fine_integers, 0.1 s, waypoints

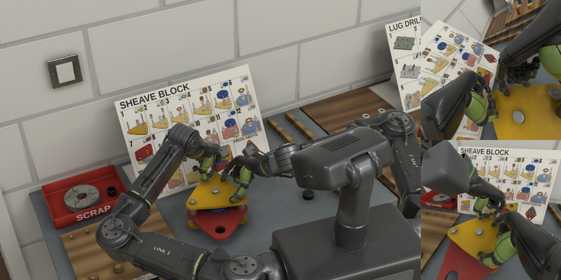R 434 131 95, 1 57 -82, 100 3 3, 47, tips 20 5 122, 15 90 123, 7 44 74, -10 40 66, -22 39 60. L 515 156 84, 0 0 -100, -73 68 0, 11, tips 17 -28 106, 18 -64 108, 7 -45 62, -10 -43 56, -22 -42 51. Base. Camera -752 471 1178, 78 -19 -60, -28 -96 -5
43351,13095,9458,-18455,-19231,-6015,4725,2044,453,12234,1502,8989,12317,656,4367,7389,-961,4043,6603,-2161,3928,5951,51526,15565,8425,-12561,28781,-69,1131,1725,-2840,10612,1759,-6409,10784,664,-4533,6243,-1007,-4312,5553,-2183,-4189,5077,0,0,0

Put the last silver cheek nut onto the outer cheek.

43193,13054,7530,-18643,-19192,-5319,4555,1254,461,12240,1008,8808,12409,657,4368,7400,-961,4044,6610,-2148,3929,5961,51551,15613,8344,-12766,28733,-73,1140,1701,-2815,10593,1738,-6464,10783,664,-4405,7098,-1002,-4063,6294,-2089,-3967,5711,-7,-10,4
